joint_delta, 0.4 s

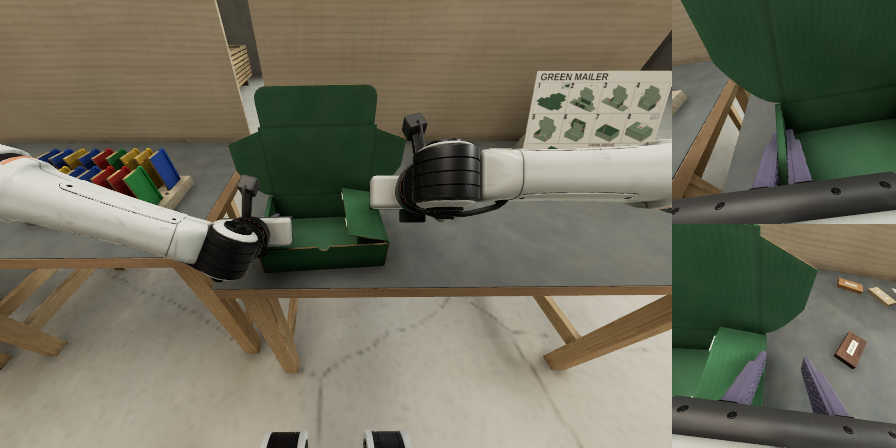R joints 99 37 -95 123 -130 87 90, 534 -129 874, 72 -6 -70, -5 -100 3, 58. L joints 109 32 -127 125 -151 75 -63, 550 151 812, 83 6 -55, 6 -100 -1, 9. Torso joints 207. Base. Head 0 44. Camera 150 -1 1180, 72 0 -69, -1 -100 0

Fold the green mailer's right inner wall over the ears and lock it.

R498497502493503494492495 L498498501497500499500491 T499 B500500500 E500500
